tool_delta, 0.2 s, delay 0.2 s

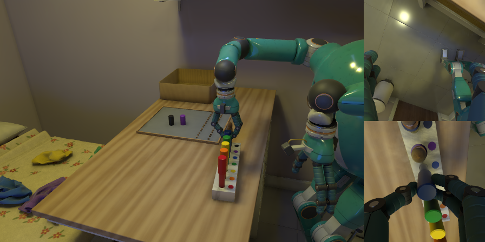R 141 493 891, 5 100 -1, 91 -5 -41, 15, tips 0 -15 145, 12 17 146, -12 15 146. L 291 455 544, 0 100 0, -8 0 100, 126, tips 0 75 145, 12 -74 147, -12 -74 147. Camera 1411, -2 44 90, 100 4 0

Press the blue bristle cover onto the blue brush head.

R501499516500501500486t500525485i500478491m500480491 L501500501500500500500
